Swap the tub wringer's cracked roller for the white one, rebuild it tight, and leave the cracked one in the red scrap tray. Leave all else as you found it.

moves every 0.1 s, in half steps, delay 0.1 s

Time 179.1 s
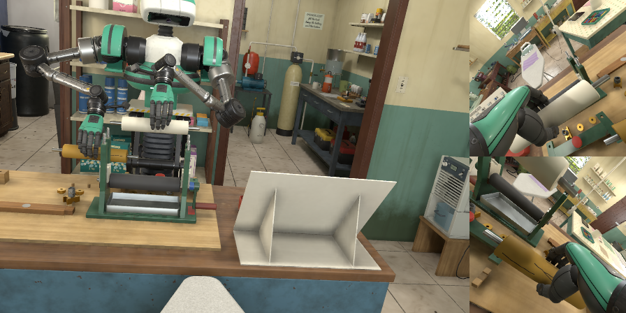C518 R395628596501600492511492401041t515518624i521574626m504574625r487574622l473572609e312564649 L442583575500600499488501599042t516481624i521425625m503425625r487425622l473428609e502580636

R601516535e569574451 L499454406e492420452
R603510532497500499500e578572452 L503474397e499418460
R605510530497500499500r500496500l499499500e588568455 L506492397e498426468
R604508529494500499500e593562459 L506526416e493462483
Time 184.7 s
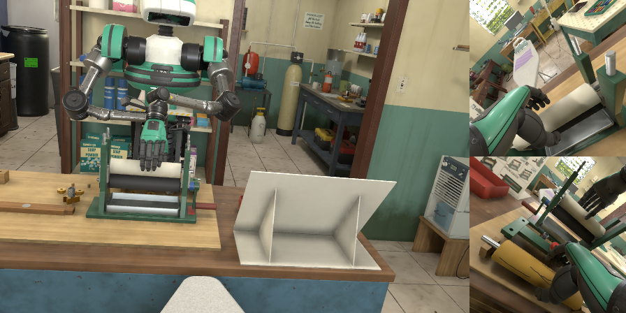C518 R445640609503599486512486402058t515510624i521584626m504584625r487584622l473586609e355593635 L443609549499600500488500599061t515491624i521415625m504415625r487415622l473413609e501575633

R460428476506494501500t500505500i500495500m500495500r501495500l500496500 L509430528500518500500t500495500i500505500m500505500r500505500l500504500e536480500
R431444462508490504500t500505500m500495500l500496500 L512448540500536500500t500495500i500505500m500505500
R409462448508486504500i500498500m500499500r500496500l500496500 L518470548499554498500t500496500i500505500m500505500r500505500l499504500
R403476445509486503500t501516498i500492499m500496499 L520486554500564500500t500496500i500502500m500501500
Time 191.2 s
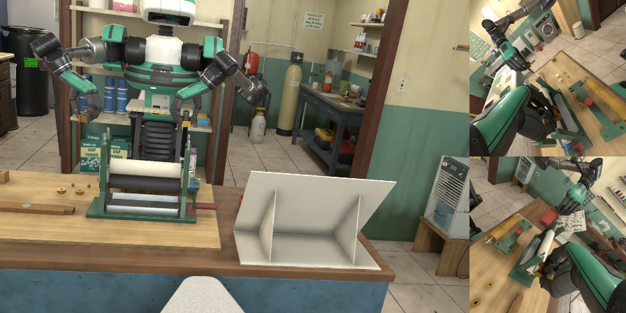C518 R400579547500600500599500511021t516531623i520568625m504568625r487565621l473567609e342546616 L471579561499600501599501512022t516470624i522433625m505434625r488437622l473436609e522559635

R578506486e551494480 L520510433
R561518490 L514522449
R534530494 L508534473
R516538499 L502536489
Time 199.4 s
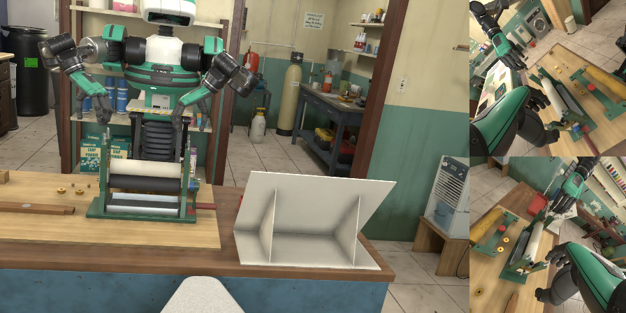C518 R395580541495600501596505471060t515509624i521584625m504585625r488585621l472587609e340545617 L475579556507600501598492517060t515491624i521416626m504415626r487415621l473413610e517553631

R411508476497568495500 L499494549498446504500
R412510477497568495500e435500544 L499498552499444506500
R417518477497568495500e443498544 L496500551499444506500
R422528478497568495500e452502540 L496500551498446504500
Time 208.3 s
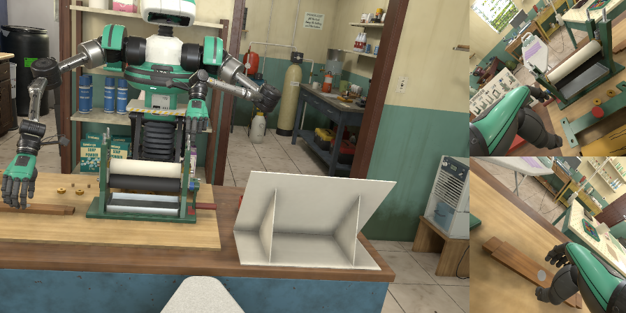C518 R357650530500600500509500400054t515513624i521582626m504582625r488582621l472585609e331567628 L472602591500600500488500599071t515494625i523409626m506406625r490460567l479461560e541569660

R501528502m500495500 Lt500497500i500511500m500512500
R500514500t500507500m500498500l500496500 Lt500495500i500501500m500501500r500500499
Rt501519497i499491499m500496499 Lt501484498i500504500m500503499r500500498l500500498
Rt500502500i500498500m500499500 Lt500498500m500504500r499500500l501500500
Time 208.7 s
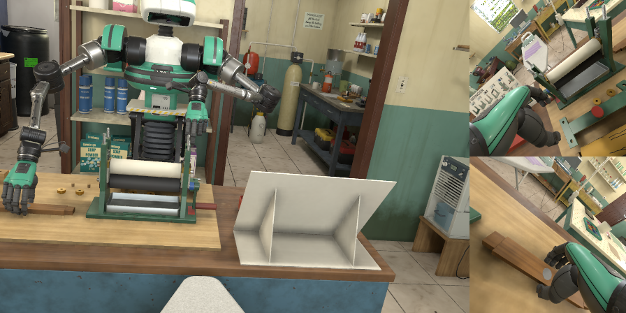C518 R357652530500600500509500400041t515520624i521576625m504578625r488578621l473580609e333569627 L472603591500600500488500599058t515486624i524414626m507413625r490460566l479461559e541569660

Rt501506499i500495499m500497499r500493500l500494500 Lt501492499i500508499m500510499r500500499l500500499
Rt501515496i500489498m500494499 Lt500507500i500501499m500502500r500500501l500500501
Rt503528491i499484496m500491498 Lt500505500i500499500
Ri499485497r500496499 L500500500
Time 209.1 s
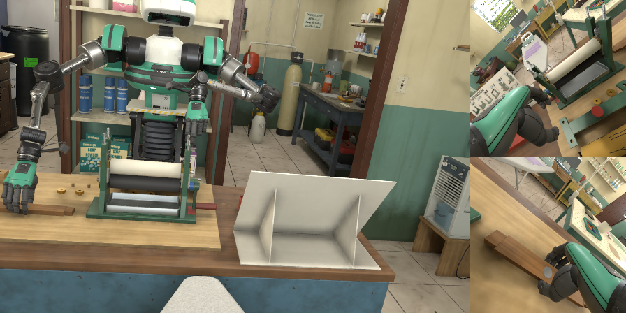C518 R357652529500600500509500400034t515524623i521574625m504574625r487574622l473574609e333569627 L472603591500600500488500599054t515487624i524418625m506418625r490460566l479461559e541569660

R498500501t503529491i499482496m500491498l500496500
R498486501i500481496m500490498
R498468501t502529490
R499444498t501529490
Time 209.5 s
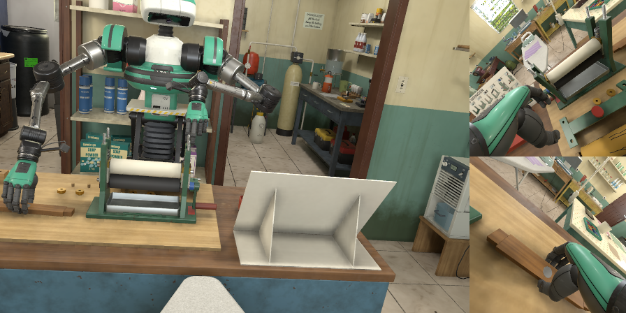C518 R357650530500600500509500400034t516524624i521573625m504573625r487573621l473571609e332568628 L472603591500600500488500599056t515488624i524418625m506417625r490460566l479461560e541569661

R502426499
R503406501e468458507
R505394504e466452511
R507388507
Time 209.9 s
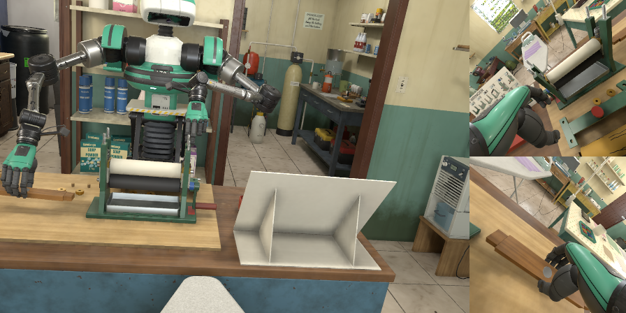C518 R357633530500600500509500400034t516524624i521573625m504573625r487573621l473571609e325560630 L472603591500600500488500599056t515488624i524418625m506417625r490460566l479461560e541569661

R510386508
R513384508
R514384510
R514384510502498499500
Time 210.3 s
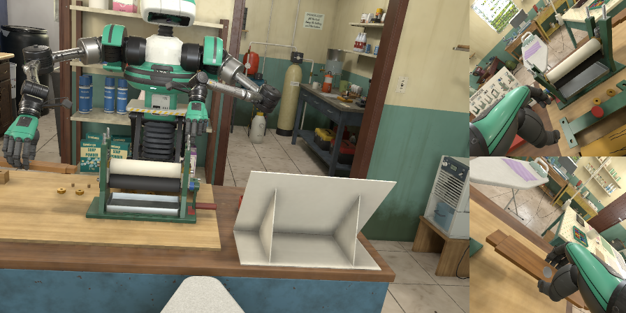C518 R360608532500600500509500400034t516524624i521573625m504573625r487573621l473571609e321553632 L472603591500600500488500599056t515488624i524418625m506417625r490460566l479461560e541569661

R515386512e491462501
R522386512e496462498
R531390513500498500500e499462496
R553408515
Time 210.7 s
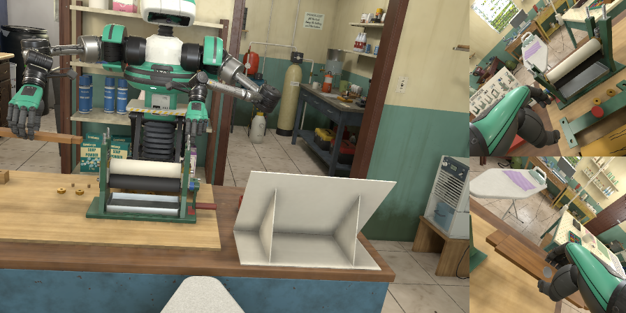C518 R364589534500600500511500401034t516524624i521573625m504573625r487573621l473571609e319546632 L472603591500600500488500599056t515488624i524418625m506417625r490460566l479461560e541569661

R579430517t500530489l500499500
R600460519
R610482520
R613496520
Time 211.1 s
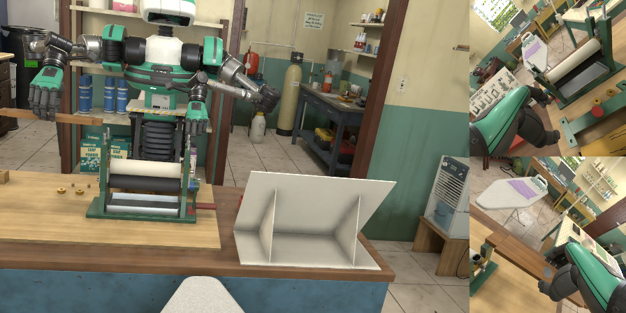C518 R384579538500600500511500401034t515524624i521573625m504573625r487574621l473570610e325543627 L472603591500600500488500599056t515488624i524418625m506417625r490460566l479461560e541569660

R613498520
R613498520e554494461
R613498520e559494463
R613498520e563496465
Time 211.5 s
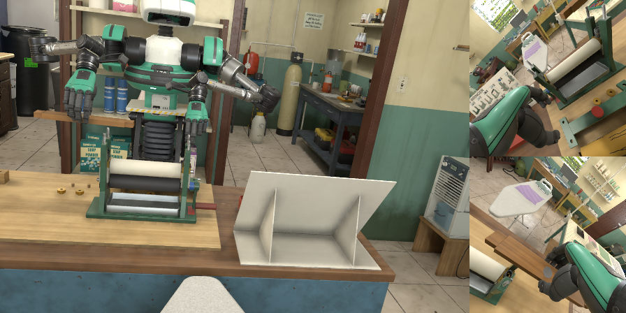C518 R406579542500600500511500401034t515524624i521573625m504573625r487574621l473570610e335543619 L472603591500600500488500599056t515488624i524418625m506417625r490460566l479461560e541569660

R613498520e567494464
R613502520e571496466 Le502504499
R609502518e573502472
R603490517e572490478
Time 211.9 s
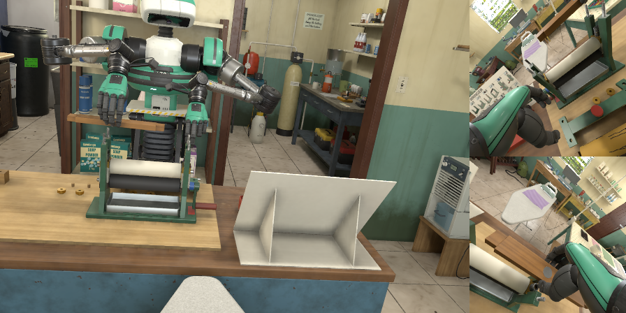C518 R429579545500600500511500401034t515524624i521573625m504573625r487574621l473570610e350542612 L472602591500600500488500599056t515488624i524418625m506417625r490460566l479461560e541569660

R589504517
R571518515
R550534510499500498500
R528544505
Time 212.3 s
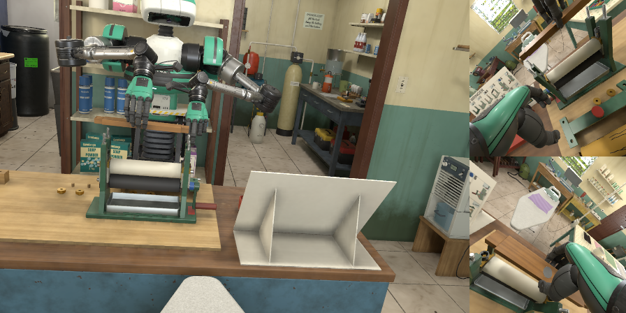C518 R442584548500600500511500401034t515524624i521573625m504573625r487574621l473570610e361543610 L472603591500600500488500599056t515488624i524418625m506417625r490460566l479461560e541569660

R510544500
R500536500
R497526499
hold
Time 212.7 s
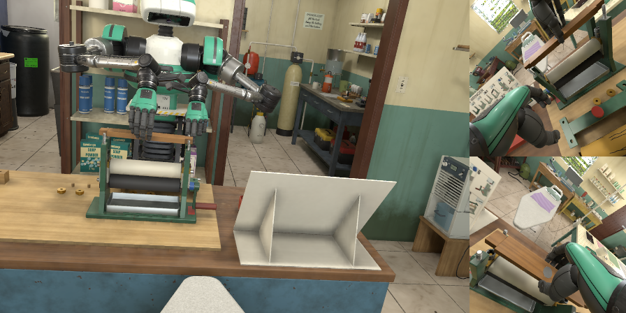C518 R442591548500600500511500401034t515524624i521573625m504573625r487574621l473570610e362547610 L472603591500600500488500599056t515488624i524418625m506417625r490460566l479461560e541569660

R499504503
hold
hold
hold
R501500502499498498500
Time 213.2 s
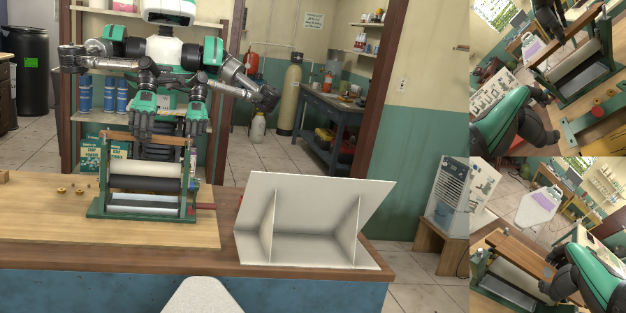C518 R442591548500600500511500401034t515524624i521573625m504573625r487574621l473570610e362547610 L472603591500600500488500599056t515488624i524418625m506417625r490460566l479461560e541569660

R505500504501498494500
R506502506502496492500
R506504506502496492500t501529490m501490497
R504508502
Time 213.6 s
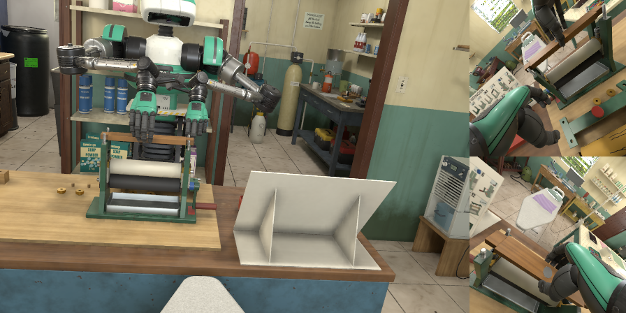C518 R443591549505600501513500401034t515524624i521573625m504573625r487574621l473570610e360548610 L472603591500600500488500599056t515488624i524418625m506417625r490460566l479461560e541569660

R501510502501500497500
R497508499
R493506500
R493504500498500501500
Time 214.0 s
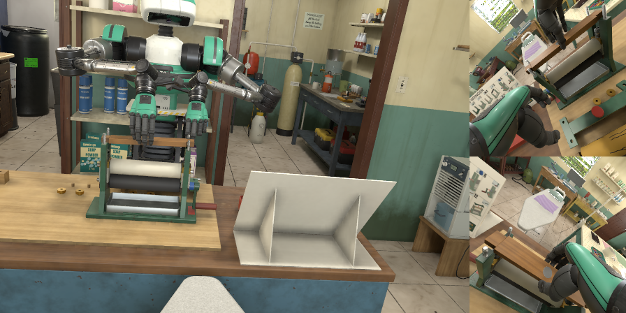C518 R443594549506600501513500401034t515524624i521573625m504573625r487574621l473570610e360549610 L472603591500600500488500599056t515488624i524418625m506417625r490460566l479461560e541569660

R497504499498500504500
R500504500500500507500
R503506501500500507500
R503508501499500506500
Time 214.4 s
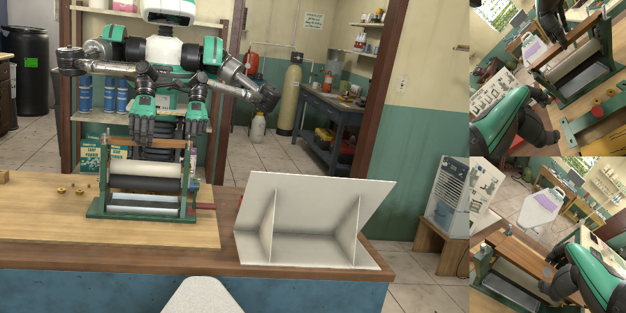C518 R443595549502600501513500401034t515524624i521573625m504573625r487574621l473570610e361549610 L472603591500600500488500599056t515488624i524418625m506417625r490460566l479461560e541569660

R503510501
R501512502
R501512502
R501512502e502498499
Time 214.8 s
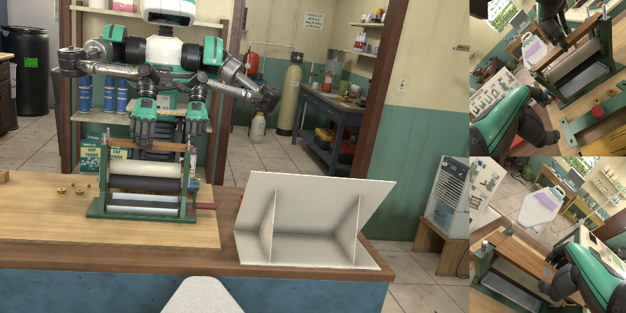C518 R443597549501600500513500401034t515524624i521573625m504573625r487574621l473570610e362550610 L472603591500600500488500599056t515488624i524418625m506417625r490460566l479461560e541569660

R500512500
R500510500
R500510500
R500510500
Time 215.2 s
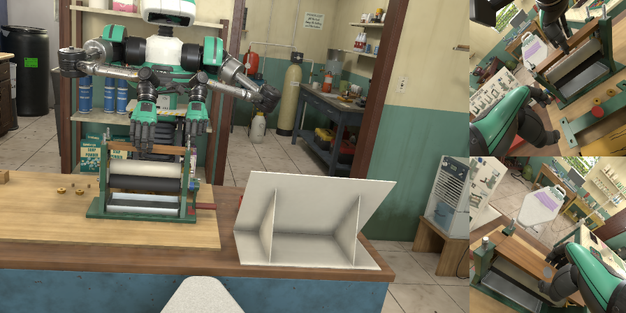C518 R443600549501600500513500401034t515524624i521573625m504573625r487574621l473570610e362550610 L472603591500600500488500599056t515488624i524418625m506417625r490460566l479461560e541569660

R500512500
R500510500
hold
hold
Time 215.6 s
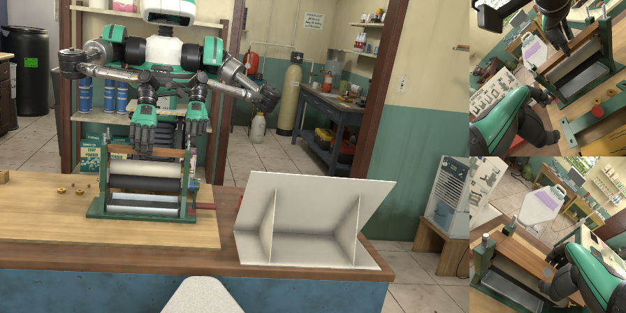C518 R443601549501600500513500401034t515524624i521573625m504573625r488574621l473570610e362551610 L472603591500600500488500599056t515488624i524418625m506417625r490460566l479461560e541569660

Rt500526492i499486497r501497500
Rt500523493i499490498m500491497
Rt499510500i500501502m501500500r501488496l501497499
Rt499487503i501516502m501515501r501475482l504481491
Rt499471500i503529499m501521501r501467461l507469472
R501504504t499469498m501527500r502469451l505476460
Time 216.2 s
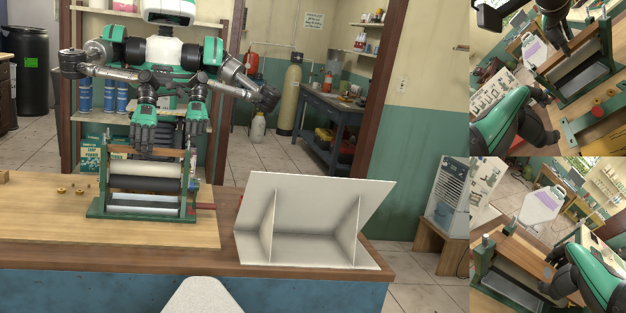C518 R443601548501600500513499401051t514517626i521584628m505582626r488567616l476555603e362551610 L472603591500600500488500599056t515488624i524418625m506417625r490460566l479461560e541569660

Rt501478497m501520499r501475459l502491464
Rt501489498i501505499m501511499r501494475l499501481
Ri500504499r501500492l500501493
hold
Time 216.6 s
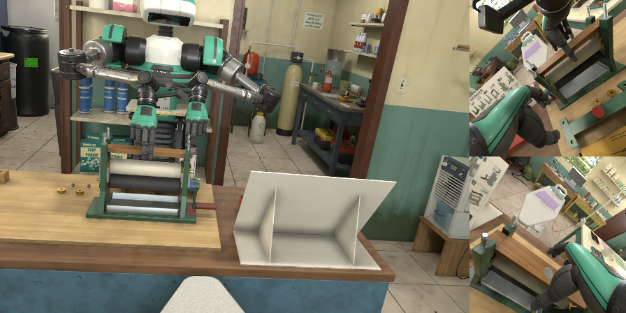C518 R443601550501600500513500401096t515489623i524605625m506606625r490540568l479539562e362551610 L472603592500600500488500599056t515488624i524418625m506417625r490460566l479461560e541569660

R500502493t500505501i500497501m500499500l500500498
R500490493t500511501i500491501m500493500r500500499 L501506494
R499472498t500515501i500489501m500488500 L500512500501502502500
R498452508t500513500i500489500m500488500 L499518503499502503500
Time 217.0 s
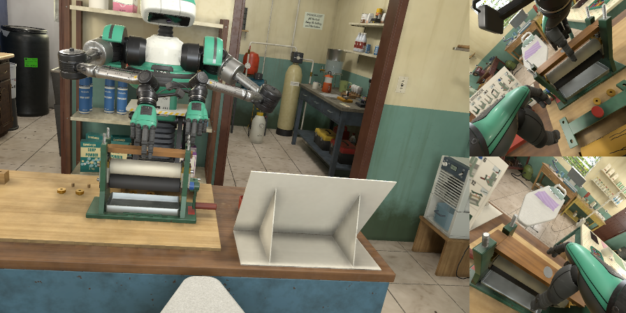C518 R443599548501600500513500401083t515499624i524596626m506599625r490540566l479539560e362551610 L472604591500600500488500599056t515488624i524418625m506417625r490460566l479461560e541569661

R494440516t500512500i500489500m500488500 L499520506498504504500
R482444538501496494500t500506500i500489500m500488500 L499526503497504507500
R469464565502492489500t500507500i500499500m500498500e431492515 L498532501500504507500
R456490585502490484500t500501500i500501500m500499500e405504528 L497538499500504507500
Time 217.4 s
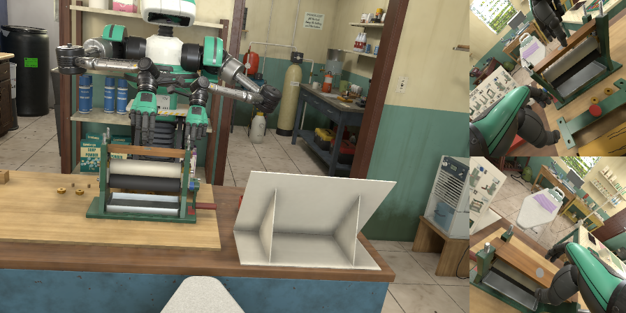C518 R440589556505600500515499401060t515510624i524585626m506586625r490540566l479539559e354548612 L472609592496600499491500600056t515488624i524418625m506417625r490460566l479461560e542570664

R451504596502490484500t500502500i500499500m500499500e404510536 L496540501497506507500
R449516600503490483500t501513499i500491500m500491499r500500498l500500499e405518545 L498544501497506507500
R453522599503488483500t502527496i499485499m500485498r500500497l501500497e408520553 L499542503498506508500
R460544587503490486500t500497500i500500499m500499500r500500501l500500501e420524554 L501542502498504508500
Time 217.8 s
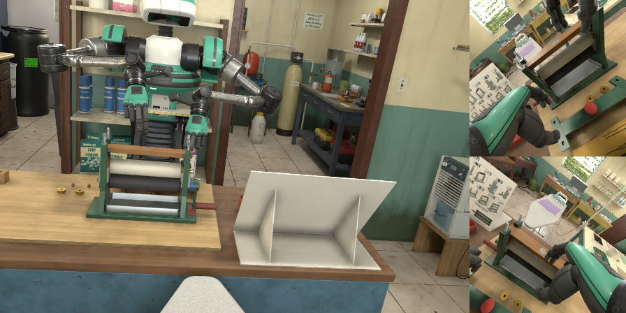C518 R431591575516599501522497402038t516524623i523577626m506578624r490540564l479539558e335550620 L471618592491600499495501600056t515488624i524418625m506417625r490460566l479461560e543572668

R468570570502492489500t499487501i500505500 L500540500498504508500
R479592548l500500502 L500538500498504508500
R489602527 L500536500498504508500
R497600514 L498534501497504507500
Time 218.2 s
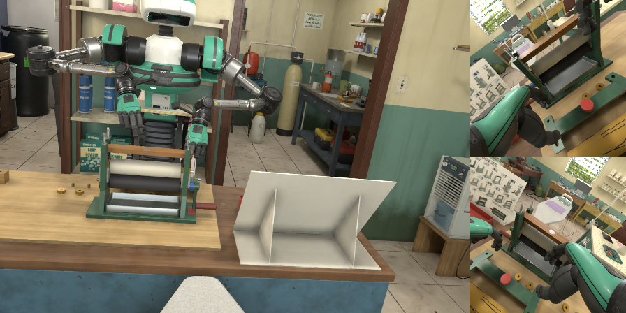C518 R426607585521598502525497403055t515512624i523582626m506582625r490540566l479539560e327558628 L471625592486599498498502600056t515488624i524418625m506417625r490460566l479461560e544573671

R500594507e501534509 L498530501499504506500
R500584507e506528506 L498526501499504506500
R499574506 L500522500499504506500
R497562507 L500520500
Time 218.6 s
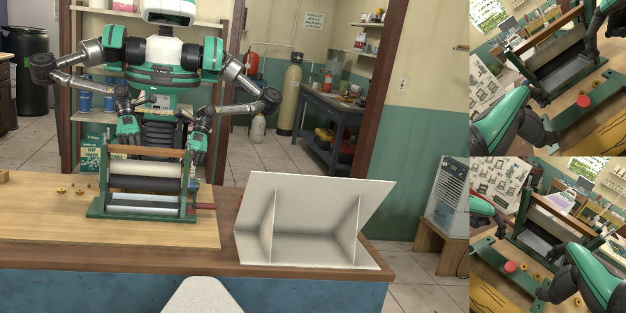C518 R426625587521598502525497403055t515512624i523582626m506582625r490540566l479539560e328564629 L470631592482598498500502600056t515488624i524418625m506417625r490460566l479461560e544574673

R498554504 L500518500499502503500
R499542506 L498514501499502503500
R499534503 L500512500499502503500
R501520502 L500508500
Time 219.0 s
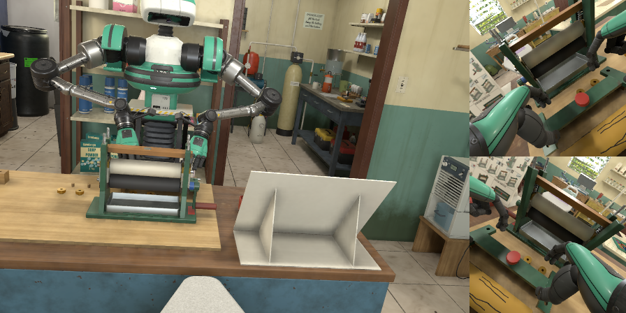C518 R426633587521598502525497403055t515512624i523582626m506582625r490540566l479539560e329568630 L470634592480598498502503600056t515488624i524418625m506417625r490460566l479461560e544575674

L500504500
hold
hold
R500514500t500502500 L500516500t500499500
R500532500t500506500i500498500m500498500r500500499l500500499 L500534500t500493500i500503500m500503500r500500499
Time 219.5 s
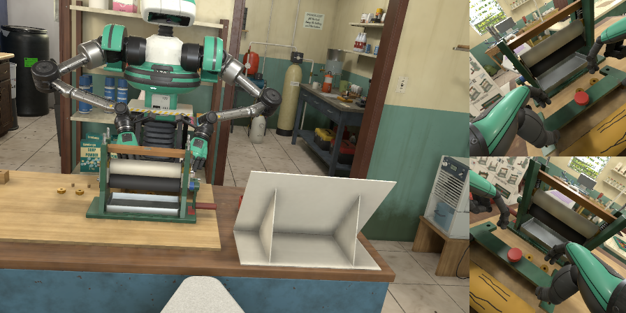C518 R426636587521598502525497403055t515512624i523582626m506582625r490540566l479539560e329569631 L470636592480598498502503600056t515488624i524418625m506417625r490460566l479461560e544575674

R500542500t500501500 L500544500t500498500i500502500m500502500r500499500
R500540500t500506500i500497500m500497500 L501540497t500494500i500503500m500503500r500500499
R500532500t501518497i500491499m500491498r500501498l500500498e509510499 L502534499500502500500t501482497i499509499m500509498r500500498l500500498
R501526502t500503500i500496500m500496500r500500501l500500501 L500526500t500497500i500505500m500504500r499500500l501500500
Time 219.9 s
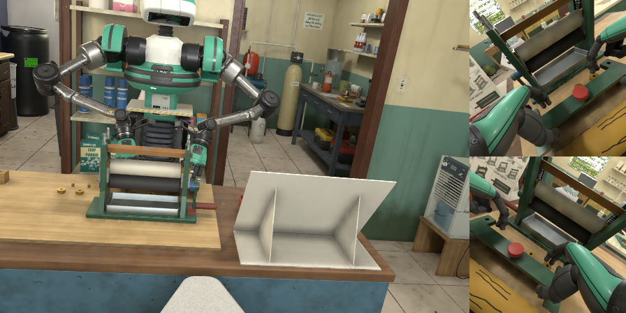C518 R426644587521598502525497403041t515521624i523578625m506577625r490540565l478539559e331573631 L470644592480598498503502600041t515479624i523423625m506423625r490460565l479461559e542578674

R500512500t500506499i500495500m500496500r499500500l501500500 L500514500t500494499i500504500m500504500
R499504498500502500500t499495501i501500500m500501501r500500501l501500501 Lt499505501i501499500m500499501r500500501l500500501
hold
Rt500497501i500497500m500498501 Li500502500m500502500
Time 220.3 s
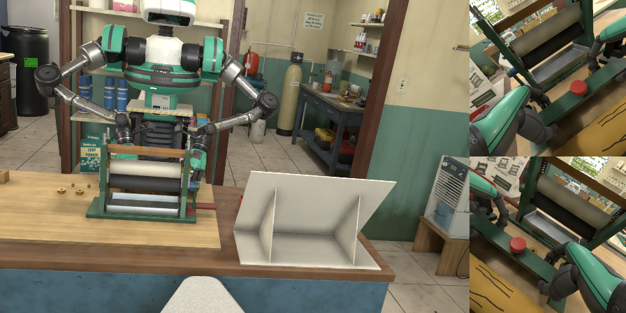C518 R426645587521598502524497403039t515520624i524574625m506575625r490540566l479539559e331573631 L470646592480598498503503600040t515480624i524425625m506425625r490460566l479461559e541579674

R500500500i500492500m500492500 Lt500501500i500509500m500508500
Rt501508499i499497500m500497499 Lt501493499i500502500m500502500
Rt502523494i499491498m500492497r500500498l500500498 Lt502477495i499508498m500507498r500500498l501499498
Rt503535488i498485496m500488495r500500497 Lt503465488i498514496m499512495r500500497l501500497
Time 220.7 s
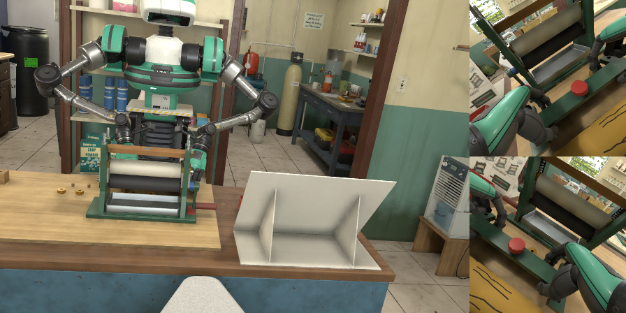C518 R426645587521598502524497403034t515522624i524571625m506570625r490540566l479539559e331573631 L470646591480598498503503600034t515478624i524428625m506429625r490460566l478461559e541579674

Rt503534488i498483495m500487495l501500497 Lt504463486i498518495m499515494r500500497l501500497
R502496499t502528491m499488496r500500497 Lt504463486i498521494m499517494r500500497l501500498
R502488499t503531489i498481495m499486495r500500497l501500498 L501488497r500500497l501500498
R502476499t503535486i498480494m499485494l500500498 L501476497t503463485r500500497l500500498
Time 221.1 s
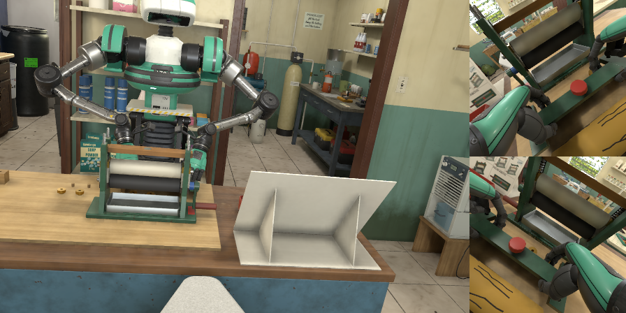C518 R426645587521598502524497403030t515525624i523571625m506569624r491540562l480539556e331573631 L470646592480598498503503600030t515475624i524429625m506431624r490460562l479461556e541579674

R500458500t504537485i498479494m500484494r499500497l500500498 L499458498r500500497l500500498
R498444501l500500498 L498442501
R498426501r500501497l500501498 L499424503r500499498l500499498e516468494
R498414501t503537485l500501498 L499414503e517464493
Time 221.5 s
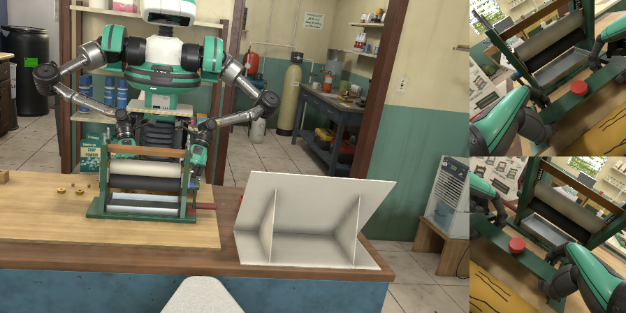C518 R426638587521598502524497403030t516525624i524571625m507569624r490540559l479539553e329570631 L470638591480598498503502600030t515475624i524429625m506431625r490460559l479461553e543576674

R497402499 L497402499e515464490
R493398497r499501499l500501499 L495398496r500499498l500499499e513468487
R491390494 L491390494e508470480
R488386493 L488386493500500500500e506472477
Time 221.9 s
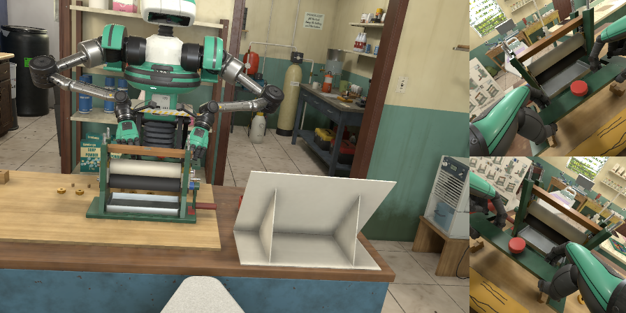C518 R425617586521598502524497403030t515525624i524571625m507569624r490541557l478541551e326561629 L469617590479598498502503600030t515475624i524429625m506431625r490459557l478459552e546569671

R487384492r500502499l500501499 L487384495r499498499l500499499e500474471
R487384492 L486384493e495476465
R486386490 L484386491e492476460
R486388483500498500500 L485388486e486476454
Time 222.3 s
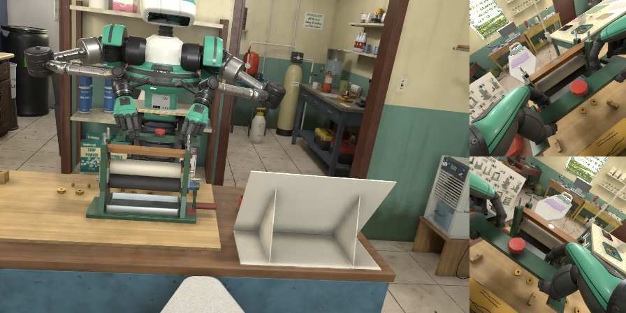C518 R423597585521598502524497403030t515524624i524571625m507569624r490543556l478542551e323552629 L467597589479598498502503600030t515475624i524429625m506431625r490457556l478458551e545564664

R489398462 L488398465e478478445
R490416439 L491414441500500500500
R496446418 L496444418
R498472407 L498470407
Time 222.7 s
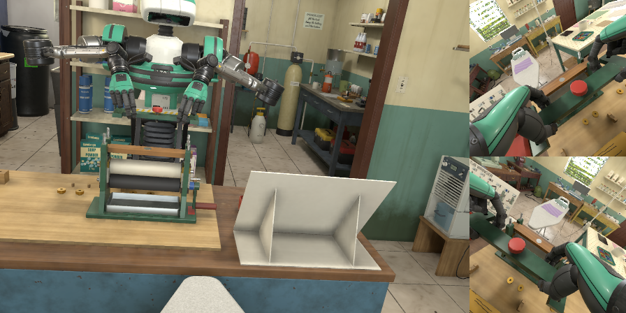C518 R421579576521598502525497403030t515524624i524571625m507568624r490543556l478542551e325546626 L465579581479598498502502600030t515475624i524429625m506431625r490457556l478458551e539561653

R501488408e529492475 L501488408
R501494415 L502494414
R500494425 L502494424
R500496435 L501496434
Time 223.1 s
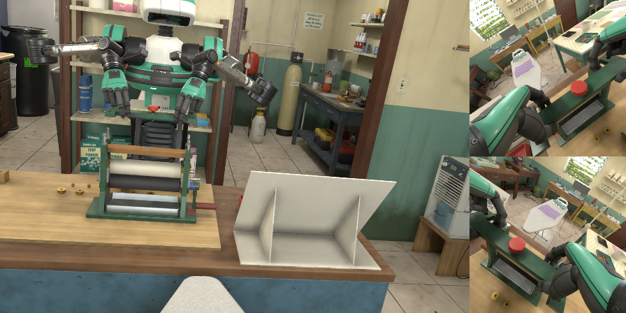C518 R421578558521598503525498403030t515524624i524571625m507569624r490543556l478542551e332545621 L465577562479598499502501600030t515475624i524429625m506431625r490457556l478458551e531561643

R499502445 L501502444
R499512455 L501514456
R500522471 L501522470
R500526486 L503526486e498506501
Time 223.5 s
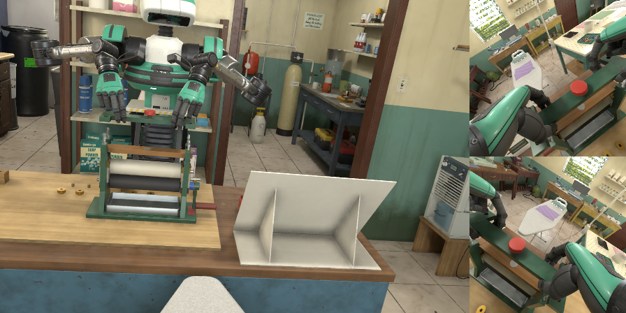C518 R421580546521598503525497403030t515524624i524571625m507569624r490543556l478542551e336547619 L465580550479598499502502600030t515475624i524429625m506431625r490457556l478458551e526561639

R499524498 L502522499e503506505
R501516504 L501516504e504506507
R499506506 L501506504e502504503
Le502500503
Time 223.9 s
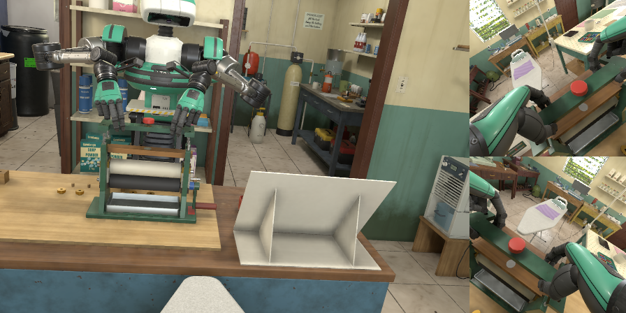C518 R421585545521598502525497403030t515524624i524571625m507569624r490543556l478542551e337548619 L465585550479598498502502600030t515475624i524429625m506431625r490457556l478458551e526562640

hold
hold
hold
hold
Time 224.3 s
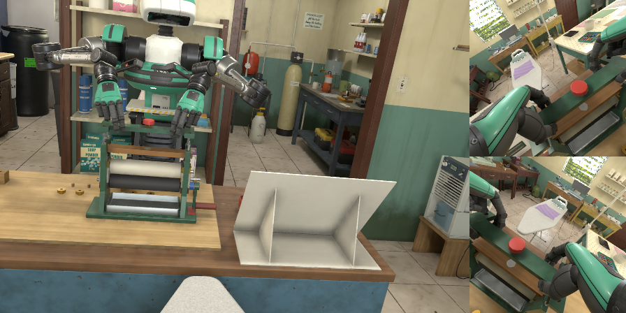C518 R421585545521598502525497403030t515524624i524571625m507569624r490543556l478542551e337548619 L465585550479598498502502600030t515475624i524429625m506431625r490457556l478458551e526562640

hold
Lt502463484m500516493
hold
R499494506 L501492504
R499492506
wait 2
